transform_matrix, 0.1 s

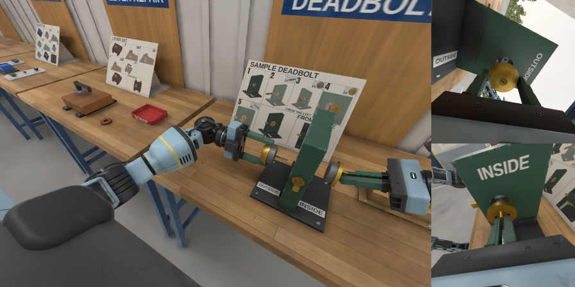R 566 -84 149, 1 92 -40, 100 -1 0, 6. L 565 112 137, -1 -100 1, 17 1 98, 62. Base. Camera 173 44 491, 65 39 -65, 52 -86 0
right matrix: 0.004 1.000 0.011 0.566 0.401 -0.012 0.916 -0.084 0.916 0.001 -0.401 0.149; gripper: 0.006
left matrix: 0.985 0.174 -0.011 0.565 -0.012 0.009 -1.000 0.112 -0.174 0.985 0.011 0.137; gripper: 0.062
base: 0.000 0.000 0.000

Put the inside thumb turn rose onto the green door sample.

right matrix: 0.003 1.000 0.011 0.566 0.400 -0.011 0.917 -0.084 0.917 0.002 -0.400 0.149; gripper: 0.001
left matrix: 0.983 0.186 -0.010 0.565 -0.012 0.006 -1.000 0.108 -0.185 0.983 0.008 0.138; gripper: 0.052
